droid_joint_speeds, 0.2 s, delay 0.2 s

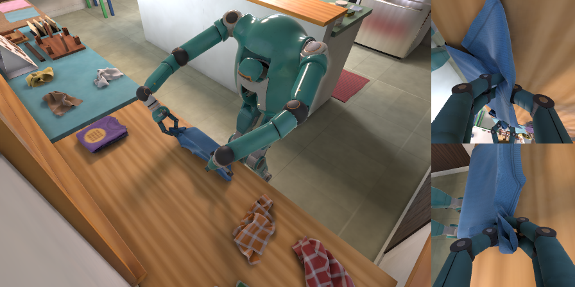R joints 65 35 -48 50 -78 84 -162, 537 -124 849, -20 59 -78, 98 7 -19, 0, tips 0 -5 142, 12 9 145, -12 7 145. L joints 80 42 -85 50 -51 73 13, 541 153 848, -20 -49 -85, 98 -6 -19, 0, tips 0 1 141, 12 -6 145, -12 -7 145. Torso joints 487. Base. Camera 1013 667 1761, -46 -48 -74, -72 69 0

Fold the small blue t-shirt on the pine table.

[-0.02, 0.03, 0.00, 0.07, 0.00, -0.01, 0.04, 1.00, 0.000, 0.000, 0.000, 0.000, 0.000, 0.000, 0.000, 0.000, 0.000, 0.00, 0.04, 0.00, 0.08, -0.01, -0.03, 0.03, 1.00, 0.000, 0.000, 0.000, 0.000, 0.000, 0.000, 0.000, 0.000, 0.000, 0.000, 0.272, 0.000, 0.01]
